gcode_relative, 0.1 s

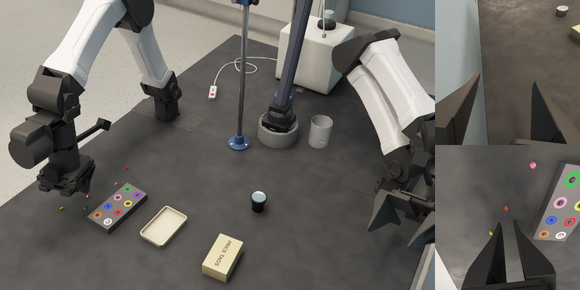R 407 -287 40, 14 3 -99, -22 97 0, 18. L 282 318 111, 89 -21 -41, -36 -87 -33, 75. Camera 846 270 732, -67 -35 -66, -47 88 1

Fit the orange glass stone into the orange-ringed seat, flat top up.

T1 G91 G1 X0.1 Y0.3 Z2.2 A-0.2 B-0.4 C-3.9 S18.0
